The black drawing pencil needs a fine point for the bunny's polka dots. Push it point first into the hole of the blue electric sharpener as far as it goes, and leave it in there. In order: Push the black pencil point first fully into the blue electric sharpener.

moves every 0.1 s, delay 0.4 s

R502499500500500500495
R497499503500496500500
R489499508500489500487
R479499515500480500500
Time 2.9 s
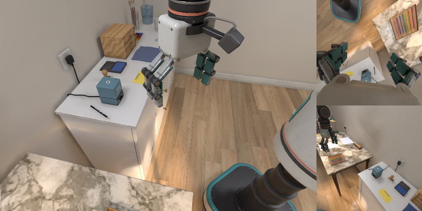C546 R509563327500600499415500447120e594423330

R471499522500472500490
R467499525500467500500
R466499526500465500489
R467499525500464501500
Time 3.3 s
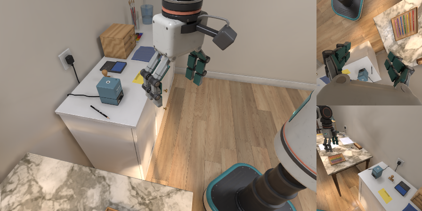C546 R504563330500600499425500434107e590425332

R468499524500464501490
R468499524501464501500
R468499524501464501490
R469499523500463501500
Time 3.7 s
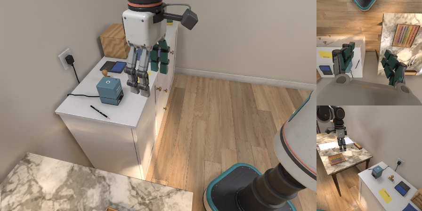C546 R490564340501600499462499407088e583430335

R470499523500463500490
R471499522501464501500
R471499521501464501490
R472499521500463501500
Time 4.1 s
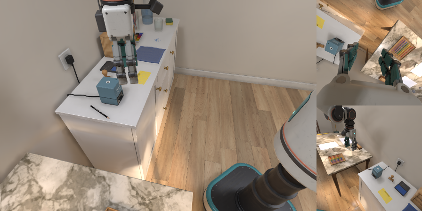C546 R473564352501600499525499403071e572438340

R472499521500463501491
R473499521500463501500
R474499520500463500490
R475499519501464500500
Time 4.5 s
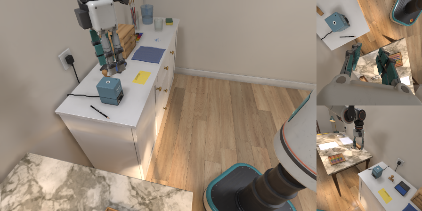C546 R461564360501600500567499426052e566445344

R475499518501464501500
R476499518500463501500
R477500518500463501500
R478500517500463501500
